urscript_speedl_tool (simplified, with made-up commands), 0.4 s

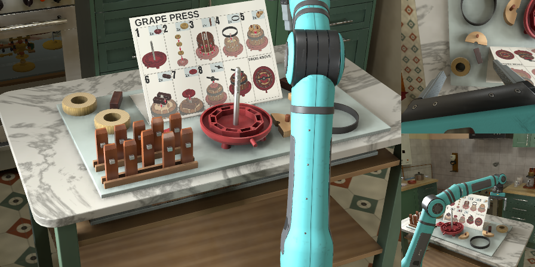R 297 705 1782, 14 97 -20, -79 -1 -61, 110. Camera 914, 0 52 86, 100 -1 0

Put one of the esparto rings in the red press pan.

speedl(in_tool([-0.083, -0.086, 0.172, 0.09, 0.40, 0.00]), a=5)
rq_move(0)
